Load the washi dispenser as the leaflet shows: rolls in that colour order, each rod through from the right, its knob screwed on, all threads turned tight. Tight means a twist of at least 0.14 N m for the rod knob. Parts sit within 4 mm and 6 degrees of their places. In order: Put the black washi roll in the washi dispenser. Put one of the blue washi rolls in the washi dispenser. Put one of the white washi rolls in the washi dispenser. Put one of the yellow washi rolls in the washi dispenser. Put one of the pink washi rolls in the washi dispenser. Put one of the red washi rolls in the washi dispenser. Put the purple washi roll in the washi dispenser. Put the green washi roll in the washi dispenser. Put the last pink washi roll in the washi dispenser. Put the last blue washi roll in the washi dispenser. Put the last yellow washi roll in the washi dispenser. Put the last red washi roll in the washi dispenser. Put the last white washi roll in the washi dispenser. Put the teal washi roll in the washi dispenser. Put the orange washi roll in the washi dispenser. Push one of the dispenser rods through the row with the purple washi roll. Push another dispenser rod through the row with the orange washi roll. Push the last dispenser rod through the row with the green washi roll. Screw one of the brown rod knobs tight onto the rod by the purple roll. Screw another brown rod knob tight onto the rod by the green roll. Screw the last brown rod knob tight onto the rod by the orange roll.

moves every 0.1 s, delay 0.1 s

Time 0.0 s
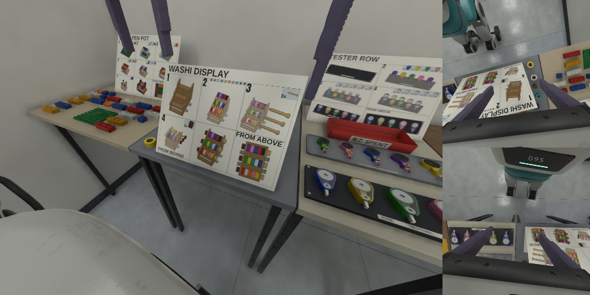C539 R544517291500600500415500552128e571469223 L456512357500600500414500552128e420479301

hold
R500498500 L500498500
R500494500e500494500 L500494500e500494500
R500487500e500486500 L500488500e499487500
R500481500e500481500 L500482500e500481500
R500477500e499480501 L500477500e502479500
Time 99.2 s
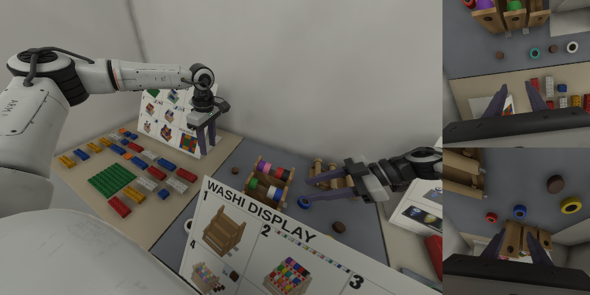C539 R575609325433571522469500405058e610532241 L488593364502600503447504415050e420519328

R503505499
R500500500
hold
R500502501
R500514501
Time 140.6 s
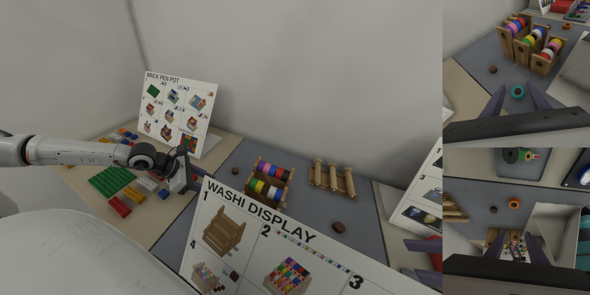C539 R597591273437571533447492416050e624530178 L495614335569571517523501403058e382540301

L500527500
L500520500
L500511500
hold
hold
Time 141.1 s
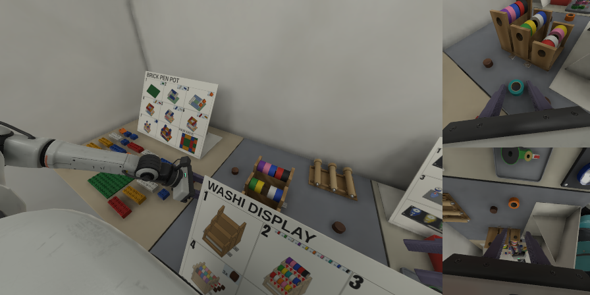C539 R597591273437571533447492416050e624530178 L495625335569571516522501402058e385542306

L500500500499500500480
hold
L500500500500500500500
hold
hold
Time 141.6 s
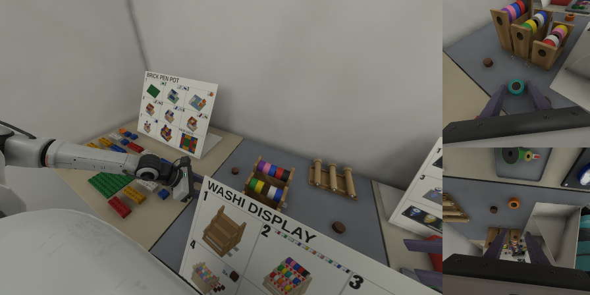C539 R597591273437571533447492416050e624530178 L495625335569571516522500402058e385542306

hold
hold
hold
hold
hold
L501485500498499500496
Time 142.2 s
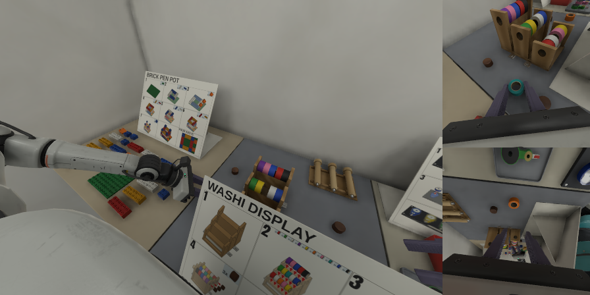C539 R597591273437571533447492416050e624530178 L495625335569571516522500402041e385542306

L503470500495496500500
L511463498486489500500
L518462496476482499500
L522464496471478499500
Re500500501 L523467495469477499500e517491520
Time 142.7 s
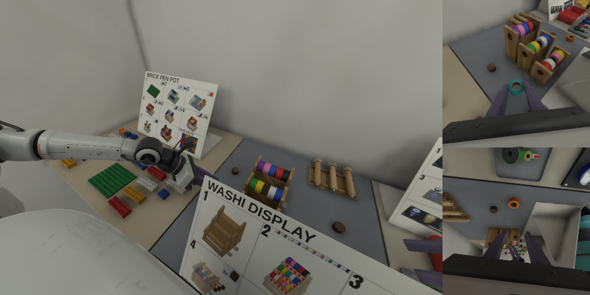C539 R597591273437571533447492416050e624530178 L499610335567573511538480409041e385540306

L523470495469476500500e519489520
L523472496470476500500e520488519
L523478495470476501500e521491519
L523482495470476502500e521493518
L523487495470476503500e522491517
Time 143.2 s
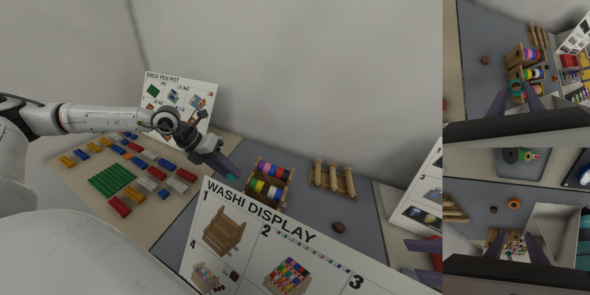C539 R597591273437571533447492416050e624530178 L512594332564577497569440459041e396535317

L523491496471476503500
L523495496471476504500
L523498495470475505500
L522502495470475506500
L522505496471476507500
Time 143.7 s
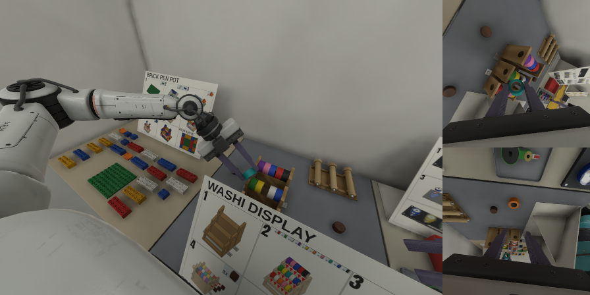C539 R597591273437571533447492416050e624530178 L525590329563576482577444530041e409531325

L523506496471477507500
L522507496472478507500
L518506496477481506500
L513505497483486504500
L507502499491493502500
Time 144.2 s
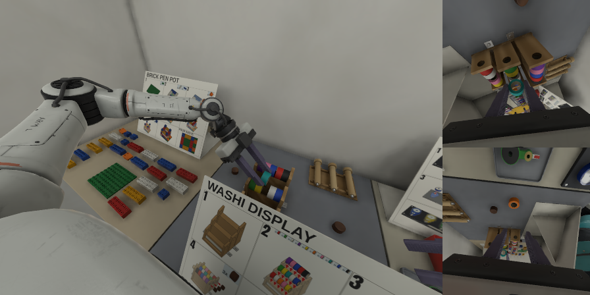C539 R597591273437571533447492416050e624530178 L536593326562572469558483579041e422532331

L502501500497498500500
hold
hold
L500501499501499501500
L500503498501499502500
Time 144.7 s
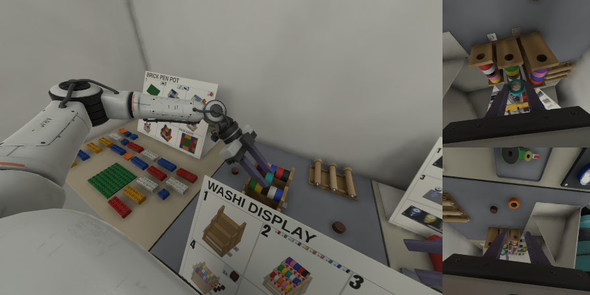C539 R597591273437571533447492416050e624530178 L538594326563570467553491584041e423533331

L500511499501500502500
L500519500e503502501
L500523500
L500522500
L499519500
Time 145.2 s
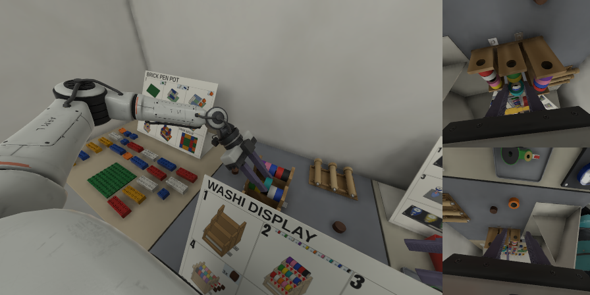C539 R597591273437571533447492416050e624530178 L538600325562572469553491584041e425533332

L499514501500500500510
L498509501500500500508
hold
hold
hold
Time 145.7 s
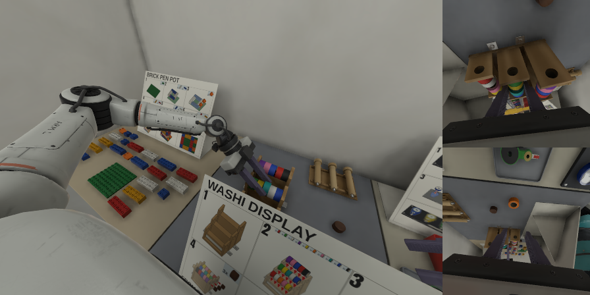C539 R597591273437571533447492416050e624530178 L538605326563571469553490584043e425536332

L501500500
hold
hold
hold
Re500494502
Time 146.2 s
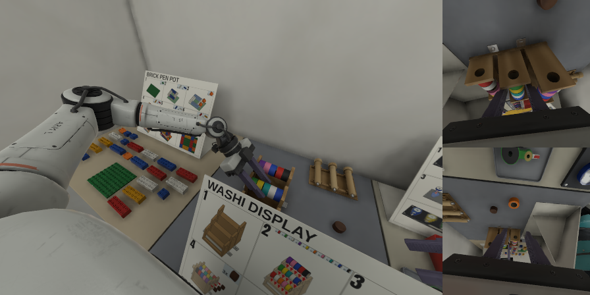C539 R597591273437571533447492416050e624530178 L538606326562572469553491584049e426536332

Re499489501
Re499488503
Re499489503
Re499489504
Re498487504
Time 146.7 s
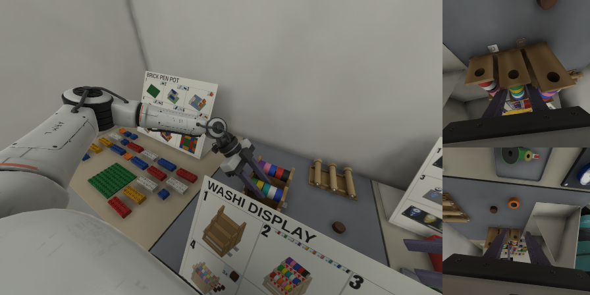C539 R597591273437571533447492416050e623526179 L538607326562572468553491584049e426536332

hold
hold
hold
R499504501500492498508e502500512 L496486501
R498508502500484496500e504503525 L491472503
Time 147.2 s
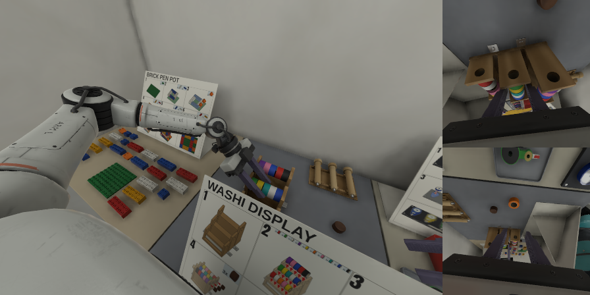C539 R597591273437571532448492415050e623522180 L538606325562572468553491584049e426536332

R497512503501475495500e505508538 L482465510
R497515503501469495500e503510546 L473464518
R497519503501467495500e500512552 L463468527
R497520504501466497500 L456476534
R498521504501465499500 L453486537
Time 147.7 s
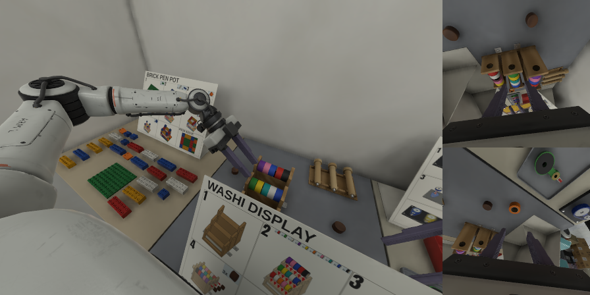C539 R596599274435576498498496400058e625526202 L523588335562572469553491584049e414531328

R499522504501465501500 L451496538
R499523503500466504500 L451505538
R499522503499468505500 L454511537
R500519503499474505500 L462513530
R500513503500481504500 L472512521
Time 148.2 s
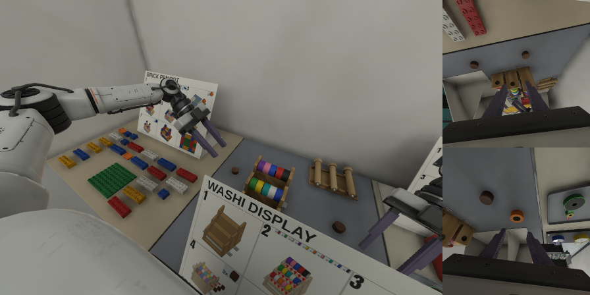C539 R595611276444572459558498419058e616536233 L498588356563571468553491584049e404534323

R500507501500490502500 L485506511
L496502504
hold
hold
R500514500501500499500
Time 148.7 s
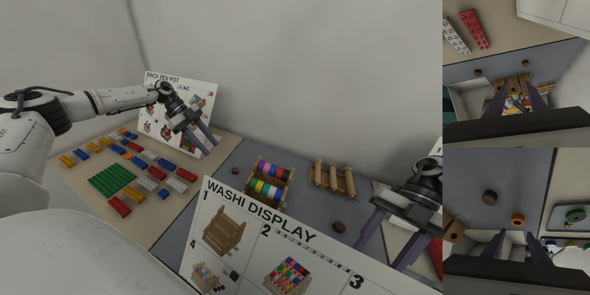C539 R595614277448570452568500427058e610541241 L492591360562572468553491584049e404535323

R500526499
R500527499
R500521500
R499511500
R500503500
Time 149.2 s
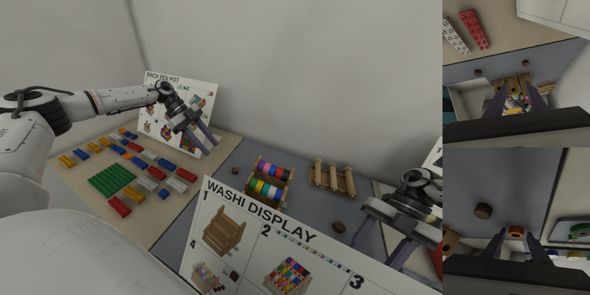C539 R595625276448571452568500427058e608547243 L493591360562572469553491584049e404535323

hold
R500500500500500500480
hold
hold
hold
hold
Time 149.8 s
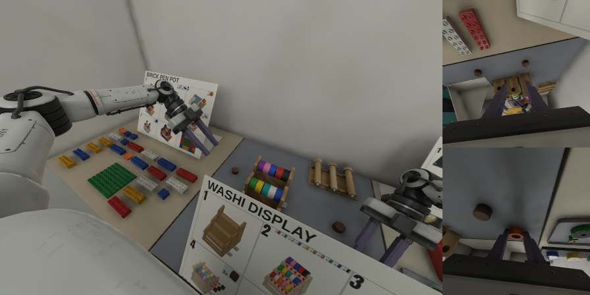C539 R595625276448571452568500427041e608547243 L493591360562572469553491584049e404535323

hold
R500500500500500500496e498494502
Re497492505
Re496490505
Re496491505
Re495491506
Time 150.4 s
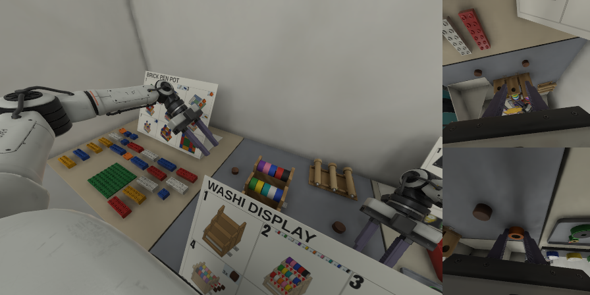C539 R595625276448571452568500427041e607544245 L493591360562572468553491584049e404535323

Re494490506
Re494491506
hold
hold
hold
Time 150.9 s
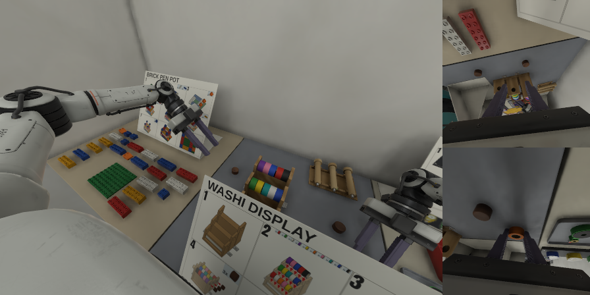C539 R595625276448571452568500427041e605540248 L493591360562572468553491584049e404535323

hold
R499487501501500500500
R496473502503498501500e512483488
R486465506511493504500e520478476
R476462511520487506500e521472471
R469460516526483508500
